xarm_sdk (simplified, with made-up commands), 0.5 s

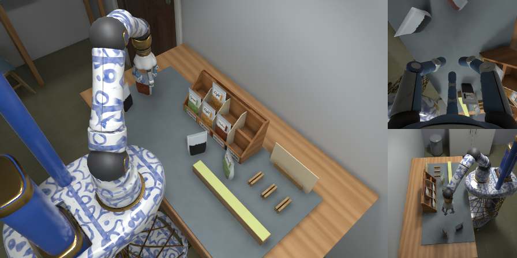R 429 337 206, 0 -1 -100, 66 -75 1, 30, tips 0 -23 146, 20 11 146, -21 12 146. Base. Camera -55 -486 1078, 41 45 -79, 74 -67 0
arm.set_servo_cartesian([429.1, 337.3, 206.1, 179.7, 0.1, 41.1])
arm.set_gripper_position(182)
arm.move_thumb(0.0, -23.1, 146.1)
arm.move_index(19.7, 11.4, 146.5)
arm.move_middle(-20.6, 11.6, 146.5)
base.move(0.0, 0.0, 0.0)

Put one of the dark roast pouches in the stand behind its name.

arm.set_servo_cartesian([358.7, 428.1, 173.6, 180.4, -0.2, 24.5])
arm.set_gripper_position(184)
arm.move_thumb(0.0, -23.8, 146.5)
arm.move_index(20.3, 11.5, 146.4)
arm.move_middle(-20.7, 12.4, 146.6)
base.move(-0.1, 0.1, 0.0)
